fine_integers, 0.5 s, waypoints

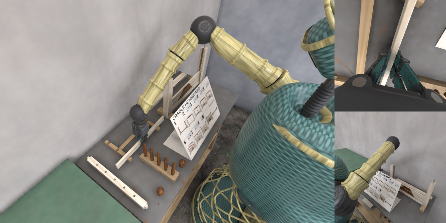R 636 216 35, 0 0 -100, -100 -7 0, 12. Base. Camera 163 591 919, 42 -53 -74, -78 -63 2
63602,21551,3486,23022,-21362,22,1151,0,0,0

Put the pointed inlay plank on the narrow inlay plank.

65080,21009,8078,23300,-21062,22,38,3,2,-1
